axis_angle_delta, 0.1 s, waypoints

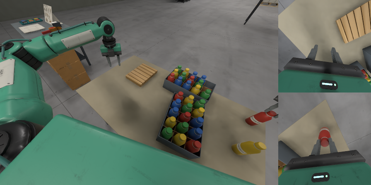R 557 -584 133, -1 0 -100, -68 -73 0, 28. L 578 339 227, 0 0 -100, 47 -88 0, 48. Base. Head 18 51. Camera 127 23 589, 59 19 -78, 31 -95 0

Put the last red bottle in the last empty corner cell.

right position: 1.0 0.3 6.0; rotation: -0.18 -0.04 0.98 0.6; gripper: 0.0
left position: 0.0 0.0 0.0; rotation: 0.22 -0.81 -0.54 0.3
base: 0.0 0.0 0.0
head: -0.2 0.0
